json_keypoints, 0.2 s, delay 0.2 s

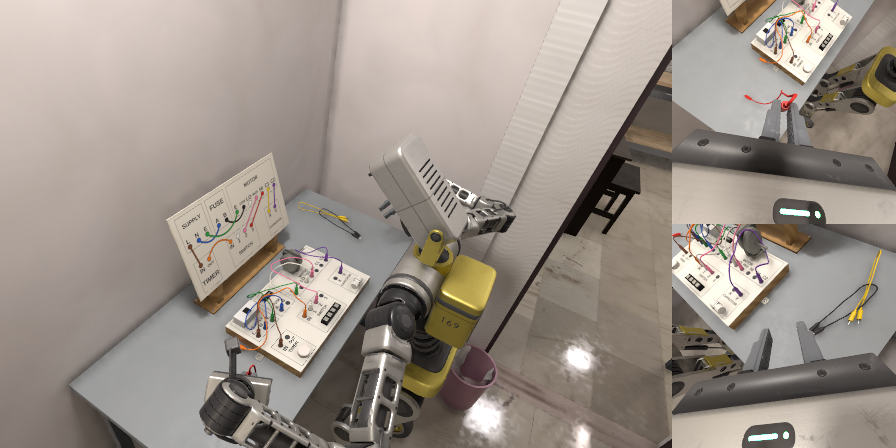R 304 -402 1019, 49 57 -66, 76 -65 1, 36. L 248 478 1157, 29 -61 -74, -91 -42 0, 11. Base. Camera -49 828 1960, 31 -71 -63, -86 -49 12
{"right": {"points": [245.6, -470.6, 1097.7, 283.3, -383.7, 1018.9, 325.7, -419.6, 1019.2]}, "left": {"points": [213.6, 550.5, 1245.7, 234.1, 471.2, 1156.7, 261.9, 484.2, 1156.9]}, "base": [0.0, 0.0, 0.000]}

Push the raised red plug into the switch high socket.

{"right": {"points": [248.3, -470.5, 1097.0, 285.6, -383.6, 1018.0, 328.1, -419.5, 1018.2]}, "left": {"points": [216.9, 550.4, 1245.4, 242.0, 473.4, 1156.4, 260.1, 481.9, 1156.4]}, "base": [-6.7, 0.0, -0.001]}
